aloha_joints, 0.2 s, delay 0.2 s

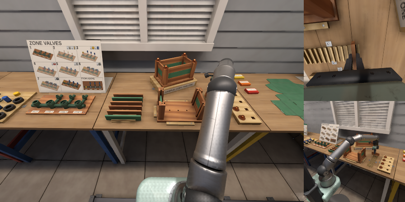R joints 17 55 -18 52 15 75 58, 661 -293 894, 0 0 -100, 100 -1 0, 10. Torso joints 432. Base. Camera 14 151 1446, 71 1 -71, 1 -100 0
[0.304, 0.956, -0.320, 0.900, 0.266, 1.314, 1.017, 0.09, 0.432, 0.000, 0.000, 0.000]

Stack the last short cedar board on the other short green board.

[0.286, 0.813, -0.323, 0.876, 0.235, 1.480, 0.988, 0.00, 0.432, 0.000, 0.000, 0.000]
